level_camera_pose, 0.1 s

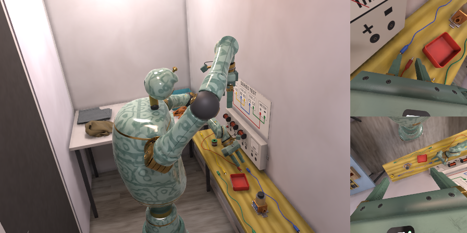R 168 485 1055, 0 100 0, -8 0 100, 110. L 295 1023 1325, 47 75 -47, -72 1 -70, 36. Base. Camera 1072, -4 46 89, 100 8 0
R542621514500600500492500600110 L574756581547575453428501430036 B500500500

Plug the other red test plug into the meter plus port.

L573757581547575453428501430036
